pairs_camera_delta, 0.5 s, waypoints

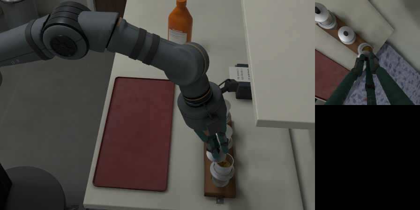R 155 111 956, 33 65 68, 92 -8 -37, 16. Camera 979, 0 -64 -76

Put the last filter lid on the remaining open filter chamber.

position x=+26 y=+9 z=+8 rotation rx=-0.3 ry=+1.7 rz=+1.2 grip=-16
